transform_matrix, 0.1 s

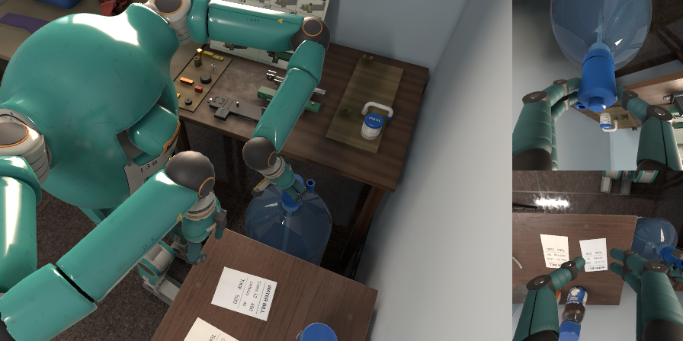R 385 -153 272, 0 0 -100, -16 99 0, 35, tips 0 -27 145, 12 25 147, -12 25 147. L 436 149 114, 20 40 -89, -90 44 -1, 47, tips 0 33 146, 12 -31 146, -12 -32 146. Base. Camera 620 -383 963, -28 51 -82, 88 48 0
right matrix: -0.988 -0.157 0.003 0.385 -0.157 0.988 0.003 -0.153 -0.003 0.002 -1.000 0.272; gripper: 0.035; thumb: 0.000 -0.027 0.145; index: 0.012 0.025 0.147; middle: -0.012 0.025 0.147
left matrix: -0.385 -0.900 0.205 0.436 -0.807 0.436 0.398 0.149 -0.447 -0.012 -0.894 0.114; gripper: 0.047; thumb: 0.000 0.033 0.146; index: 0.012 -0.031 0.146; middle: -0.012 -0.032 0.146
base: 0.000 0.000 0.000

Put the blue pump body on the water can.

right matrix: -0.988 -0.157 0.002 0.385 -0.157 0.988 0.003 -0.153 -0.003 0.002 -1.000 0.272; index: 0.012 0.026 0.147; middle: -0.012 0.026 0.147
left matrix: -0.674 -0.652 0.348 0.436 -0.591 0.758 0.276 0.148 -0.444 -0.020 -0.896 0.112; gripper: 0.033; thumb: 0.000 0.011 0.140; index: 0.012 -0.015 0.142; middle: -0.012 -0.014 0.142
